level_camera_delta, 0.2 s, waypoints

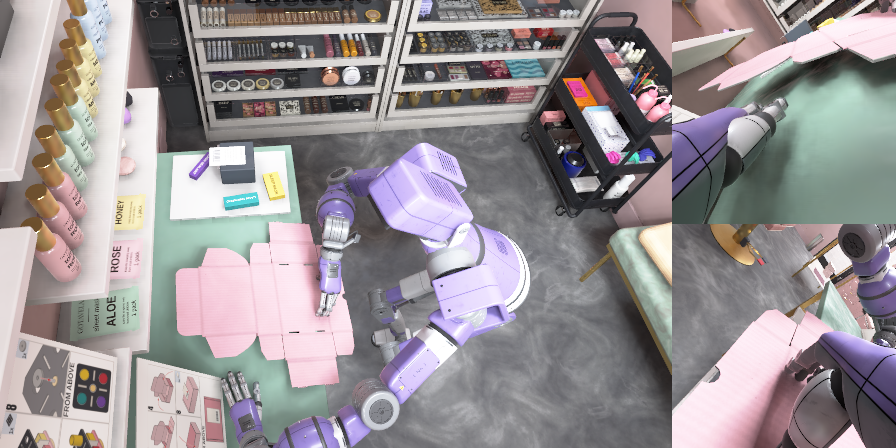R 74 1353 612, -30 95 -9, 19 -3 -98, 96, tips 14 -12 123, 21 106 124, 4 106 125, -13 107 122. L -118 1387 286, -13 95 28, 41 31 -86, 29, tips 55 -104 75, 26 -143 96, 4 -153 102, -17 -145 97. Base. Camera 2180, 7 84 54, 100 -8 0

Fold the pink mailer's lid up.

R500501500500500500500t502500500i500500500m501499501r500500500 L488501527499499499501t500500500i500499500r500500500 B500501500
